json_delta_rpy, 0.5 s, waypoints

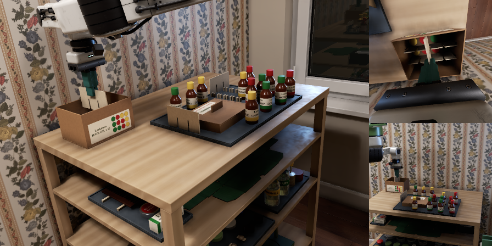R 915 122 138, 0 -1 -100, -5 100 -1, 2. Base. Camera 50 644 412, 64 -67 -38, -74 -66 -8

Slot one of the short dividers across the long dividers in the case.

{"arm": {"position": {"x": 0.6, "y": 0.2, "z": -34.9}, "rotation": {"roll": 0.1, "pitch": -0.3, "yaw": -1.7}, "grip": 0.00}}
